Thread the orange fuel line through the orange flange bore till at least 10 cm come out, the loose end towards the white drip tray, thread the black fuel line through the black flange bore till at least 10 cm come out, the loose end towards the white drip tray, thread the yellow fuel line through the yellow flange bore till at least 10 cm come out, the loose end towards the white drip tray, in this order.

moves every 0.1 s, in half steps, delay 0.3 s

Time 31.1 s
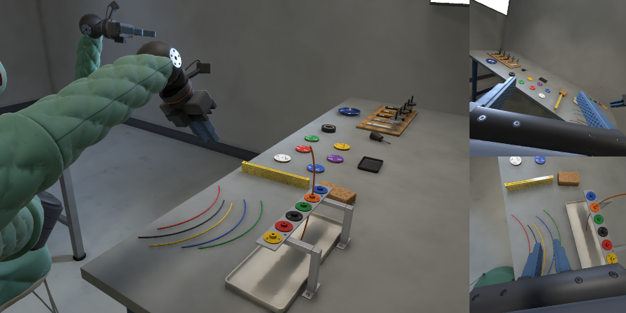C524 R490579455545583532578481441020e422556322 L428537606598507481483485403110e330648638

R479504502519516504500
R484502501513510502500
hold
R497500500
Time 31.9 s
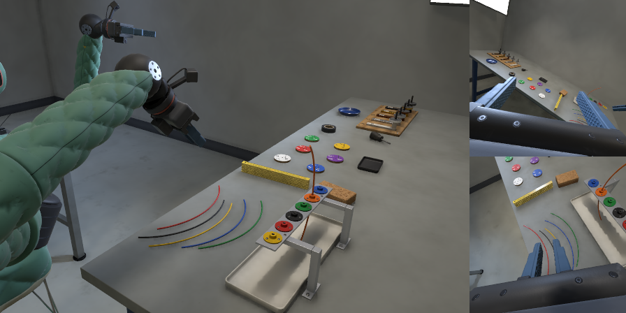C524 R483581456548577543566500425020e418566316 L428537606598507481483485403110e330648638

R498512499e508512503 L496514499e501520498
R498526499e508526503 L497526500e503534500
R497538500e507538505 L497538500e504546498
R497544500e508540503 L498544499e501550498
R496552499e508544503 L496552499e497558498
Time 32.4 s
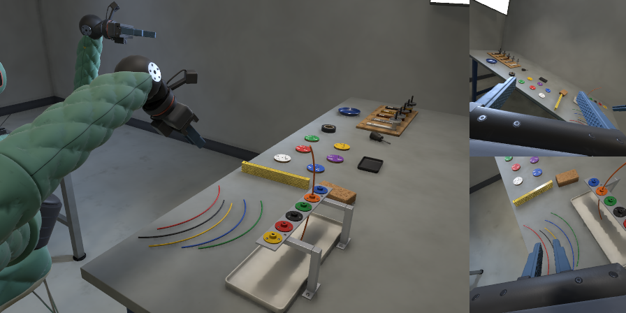C524 R483582456548577543566500425020e418567316 L428538606598507481483485403110e330649638

R496546499e508542503 L496548499e498554499
R497542500e508540503 L496544499e501552498
R498540499e508540503 L497542498e501548498
R498540499e508540503 L498540499e501546498
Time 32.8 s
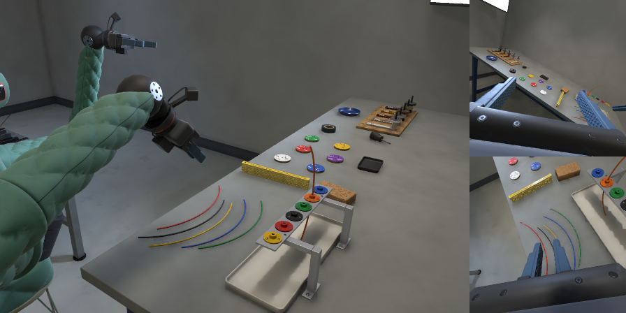C524 R483592456548577543566500425020e418576316 L428548606598507481483485403110e330659637

R498538499e507538505 L497540500e501546498
R497540500e507540505 L496542499e501548498
R496542499e507542505 L496542499e501548498
R496542499e508542503 L497542500e501548498
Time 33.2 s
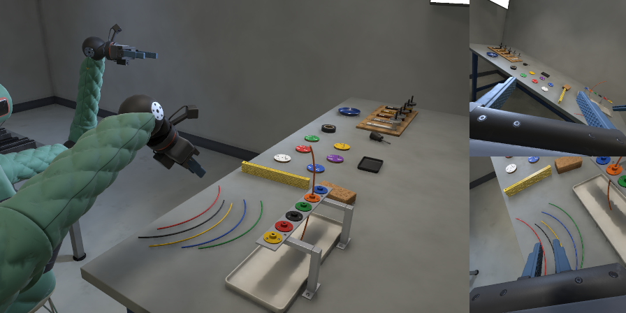C524 R483600456548577543566500425020e418585316 L428557606598507481483485403110e330669637

R498538499e508540503 L497538500e503546500
R498540499e507540505 L497540500e503548500
R497542500e507542505 L496542499e503548500
R497544500e508544503 L498544499e501550498
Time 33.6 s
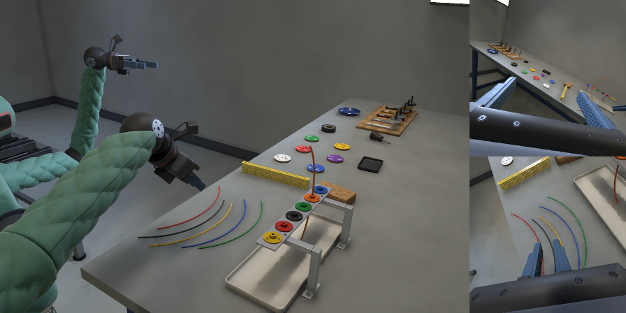C524 R483609456548577543566500425020e418594316 L428566606598507481483485403110e330678637

R497542500e508542503 L497544498e501550498
R497542498e506542502 L497542500e501548498
R496536499e507538505 L496536499e503544500
R497524500e508534506 L497524500e506532499
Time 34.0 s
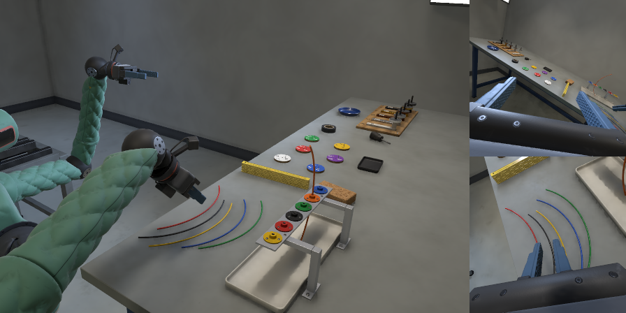C524 R483618456548577543566500425020e418603316 L428575606598507481483485403110e330687637

R497512500 L497514500
L497502500
hold
hold
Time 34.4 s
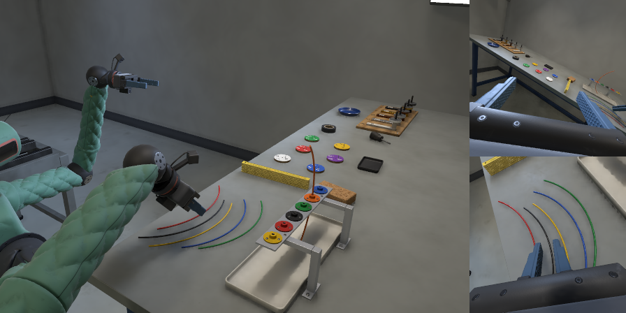C524 R483627456548577543566500425020e418612316 L428584606598507481483485403110e330695637

hold
hold
R498514499
R498532499501502498500
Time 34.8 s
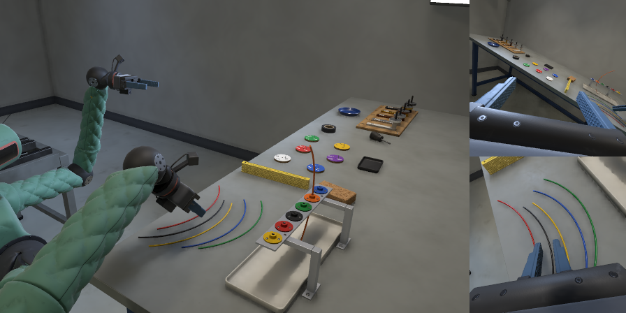C524 R483628456548577543566500425020e418613316 L428584606598507481483485403110e331695638

R497538500
R497532500
R496524499
R498514499
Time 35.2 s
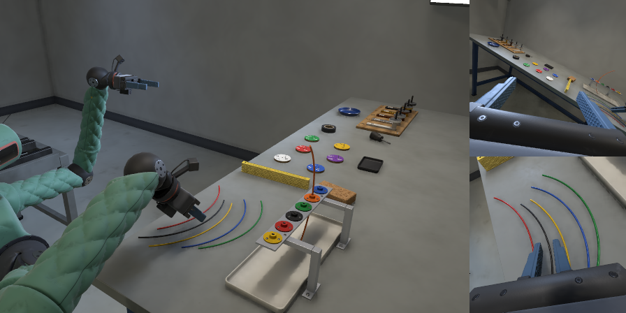C524 R483632456549576543566500425020e418614315 L428585606598507481483485403110e331695638

hold
hold
R497502500499500502480
hold
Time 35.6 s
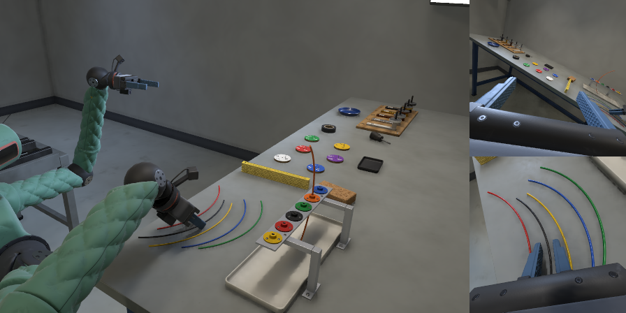C524 R483637456549576543566500425020e417615315 L428585606598507481483485403110e330695638

hold
R497500500500500500500
hold
hold
R494476505
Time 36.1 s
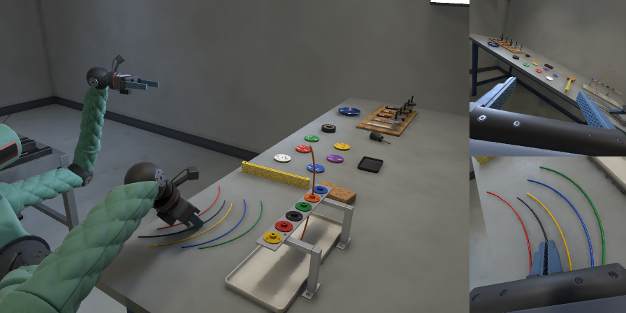C524 R483637456549576542566500424003e417615315 L428585606598507481483485403110e331696638

R488452513
R476438527
R464442536
R457458543
R460476543
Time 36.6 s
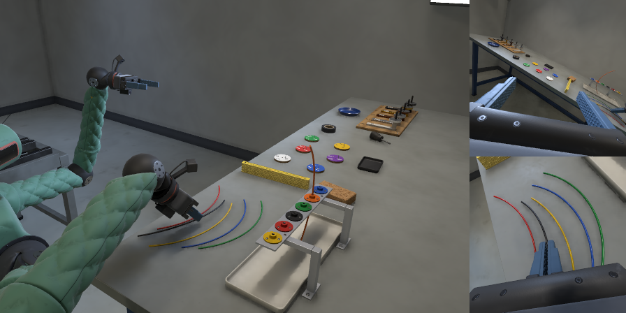C524 R482631458549577542566500424003e418613316 L428585606598507481483485403110e330696638

R473488527
R487492511
R497486500
R498478499500498500500
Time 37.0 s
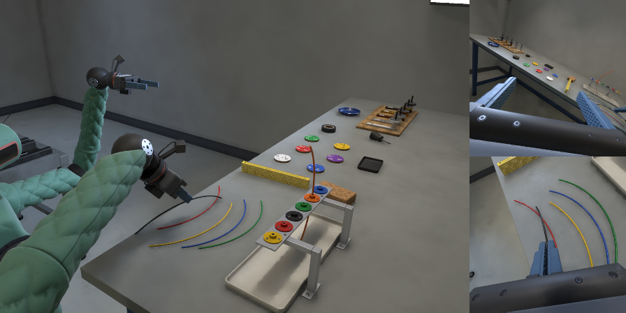C524 R474624466549577542565500424003e420604321 L428585606598507481483485403110e331696638

R500466497493498500500e527492514
R503454495487498498500e544492521
R513434489477496498500e534468534
R521418481470494498500e510442541
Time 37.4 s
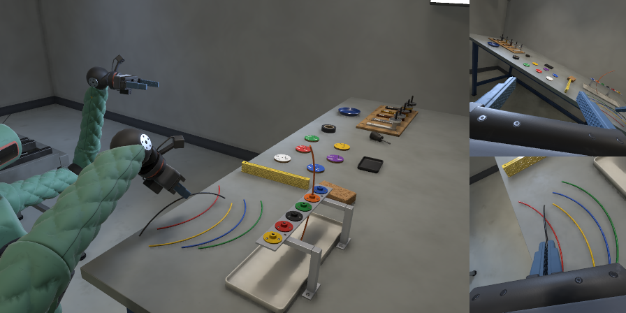C524 R474621467548577542566500425003e421602322 L428585606598507481483485403110e331695638

R530408472463492496500e505434545
R538406463462492495500e535456544
R550414454462490495500e540468541
R559422449462490498500e523466536
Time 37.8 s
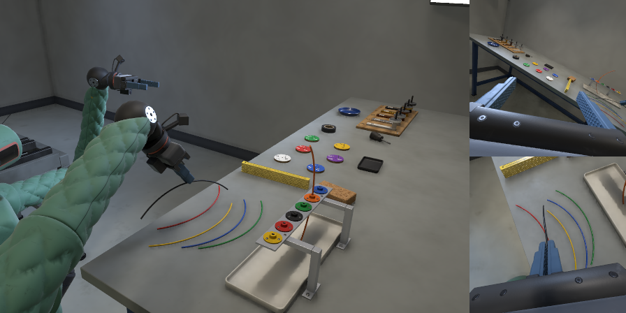C524 R477608464548583530569486428003e426597327 L428585606598507481483485403110e331696638

R559426444461488497500e504458535
R561432443462486495500e502462531
R566438439463486496500
R571444435462484498500e501470526
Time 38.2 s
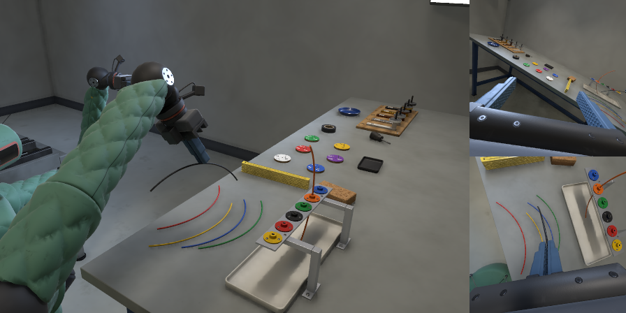C524 R487593456548587513573469439003e431590334 L428585606598507481483485403110e331695638

R570452437463484496500e490468525
R569456434463482496500e494474523
R566462434463482496500
R569468434463480496500
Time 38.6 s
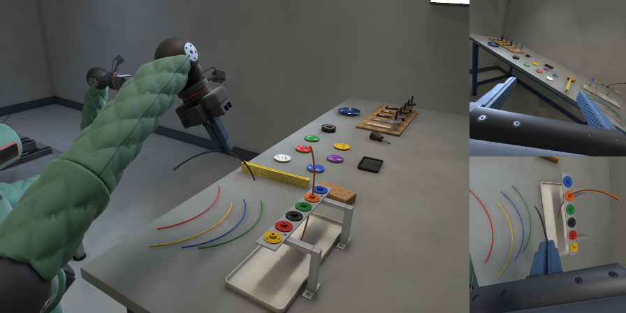C524 R502579442549587493579453460003e431584339 L428585606598507481483485403110e330695638

R565480440468480497500
R558486446470480498500
R548494453472482497500
R536500464477484498500
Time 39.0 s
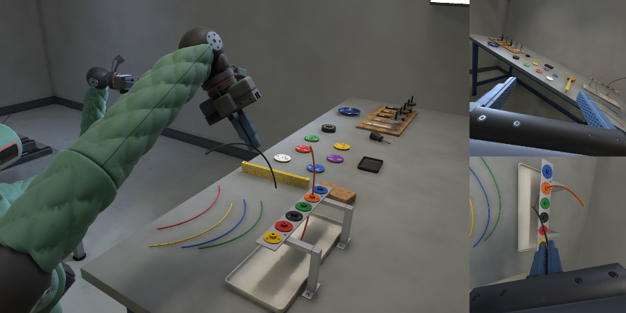C524 R516572429552583479582445483003e430581342 L428585606598507481483485403110e331695638

R522504476484488498500
R514504483488492499500
R507502490
R501500496496498499500
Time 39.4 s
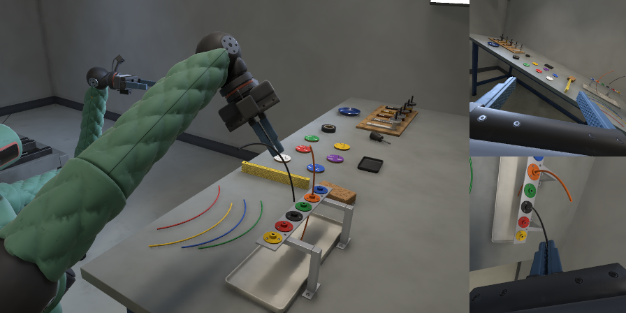C524 R525572421555579472582443501003e432582341 L428585606598507481483485403110e331695638

R498498499498498499500
hold
hold
hold
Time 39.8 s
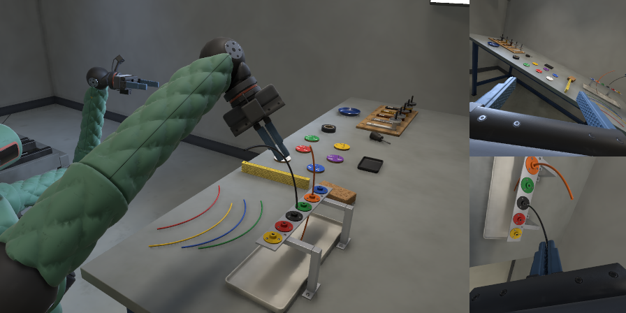C524 R528573418556577469582443508003e432583340 L428585606598507481483485403110e331695638

hold
hold
hold
hold
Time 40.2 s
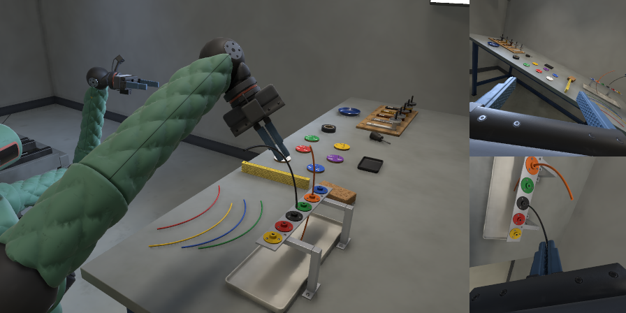C524 R528573418556577470582443509003e432584340 L428585606598507481483485403110e331695638

hold
hold
hold
hold
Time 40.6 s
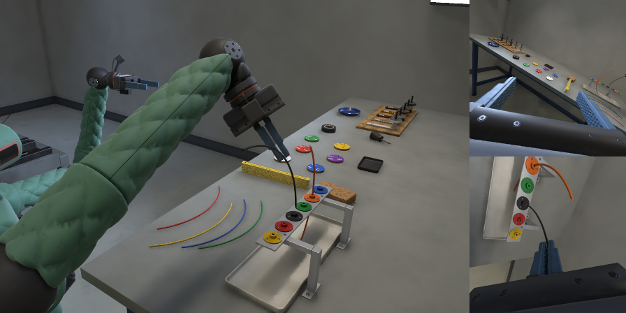C524 R528573418556577470582443509003e432584340 L428585606598507481483485403110e331695638

hold
hold
hold
hold
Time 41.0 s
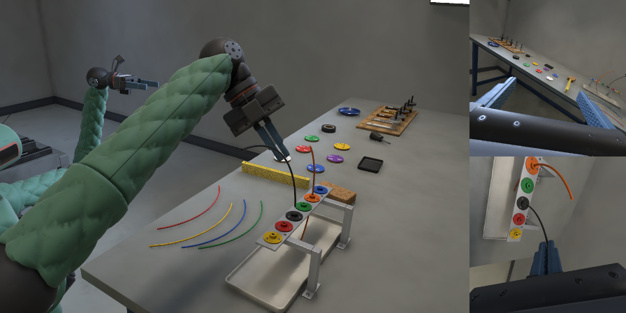C524 R528573418556577470582443508003e432584340 L428585606598507481483485403110e331695638

hold
hold
hold
hold
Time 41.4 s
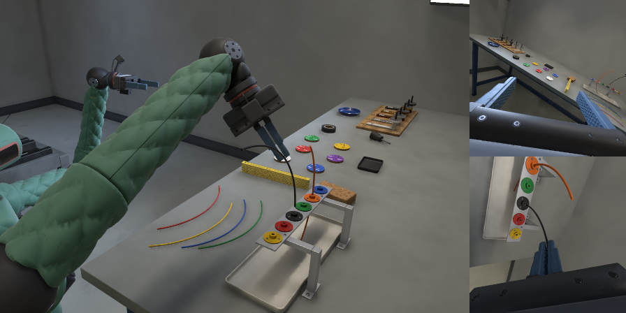C524 R528573418556577470582443508003e432584340 L428585606598507481483485403110e331695638

hold
hold
hold
hold
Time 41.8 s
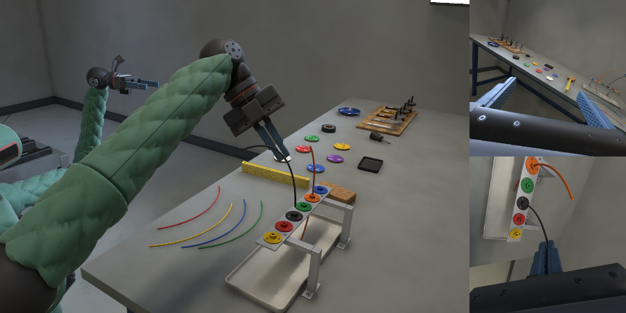C524 R528573418556577470582443508003e432584340 L428585606598507481483485403110e331695638

hold
hold
hold
hold
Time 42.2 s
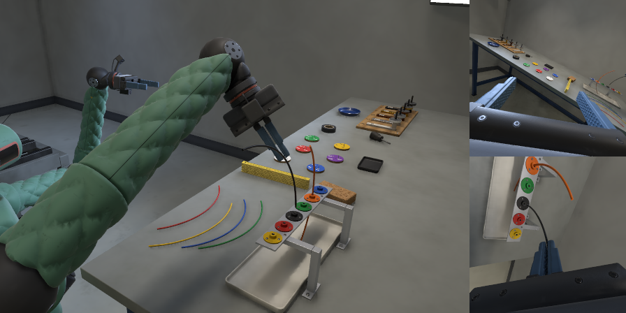C524 R528573418556577470582443508003e432584340 L428585606598507481483485403110e331695638

R496500499
R496504499
R497508498
R498510499
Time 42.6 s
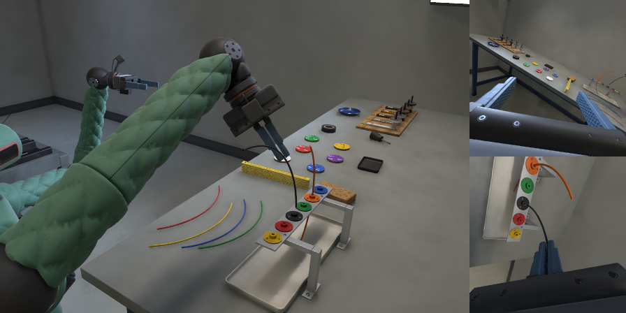C524 R528573418556577470582443508003e432584340 L428585606598507481483485403110e331695638

R498512499
R497512500
R496514499
R496516499
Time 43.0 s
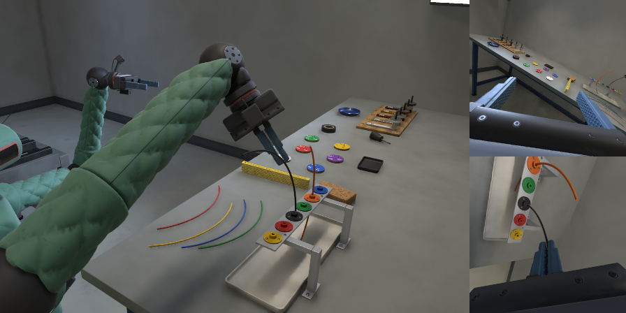C524 R528575418556577470582443508003e432585339 L428585606598507481483485403110e331695638

R497510500
hold
hold
hold
